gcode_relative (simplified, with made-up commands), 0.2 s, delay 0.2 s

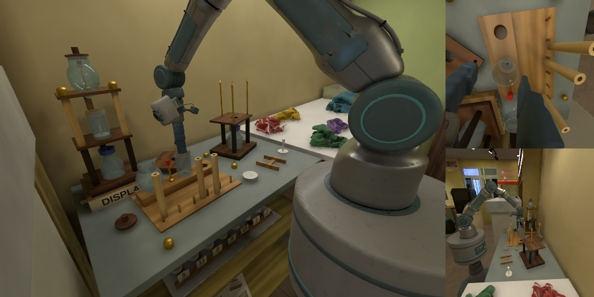R 460 354 158, -10 0 -100, -100 1 10, 73. Base. Camera -227 411 453, 87 -27 -41, -32 -95 -6

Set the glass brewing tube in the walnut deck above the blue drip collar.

G91 G1 X-0.9 Y0.2 Z-4.4
